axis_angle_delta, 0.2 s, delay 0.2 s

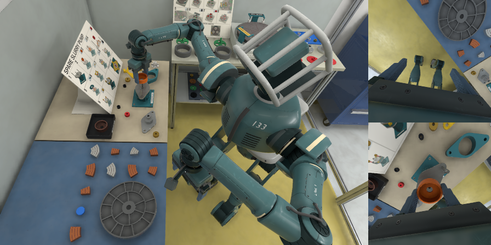R 236 -528 148, 0 0 -100, -95 -31 0, 56. L 413 56 248, 0 0 -100, 0 -100 0, 110. Base. Camera 627 235 889, -42 -45 -79, -79 61 8

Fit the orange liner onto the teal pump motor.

right position: 0.1 0.0 -1.8; rotation: -0.26 -0.23 -0.94 0.1; gripper: 4.6
left position: 0.0 0.0 0.0
base: 0.0 0.0 0.0
